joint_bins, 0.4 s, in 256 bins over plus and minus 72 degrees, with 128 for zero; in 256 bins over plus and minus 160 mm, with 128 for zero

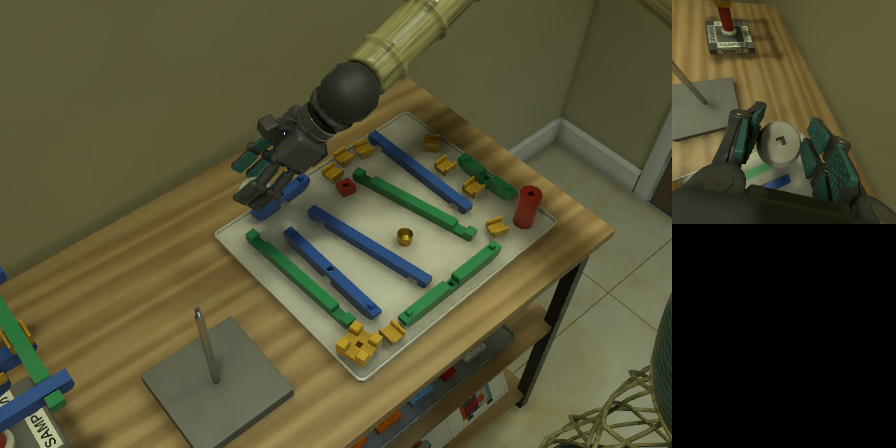R joints 102 43 69 111 -123 -45 58, 827 -70 250, 60 31 -73, 46 -89 0, 56. Torso joints 704. Base. Camera 420 650 1147, 22 -59 -78, -94 -34 0

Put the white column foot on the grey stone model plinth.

130 112 132 118 135 125 129 109 128 128 128 128
